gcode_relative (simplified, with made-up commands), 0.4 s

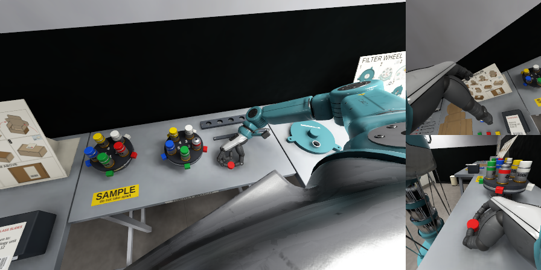R 276 -271 6, -59 33 -74, 49 87 1, 13, tips 17 27 107, 17 65 108, 6 45 63. L 446 351 529, 0 0 -100, -100 0 0, 96, tips 15 12 123, 21 -106 124, 4 -106 125. Base. Head -31 54. Camera 104 -38 591, 51 -31 -81, -52 -85 0

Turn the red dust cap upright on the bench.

T1 G91 G1 X-0.4 Y0.5 Z-0.9 A0.9 B0.9 C0.0 S0.0
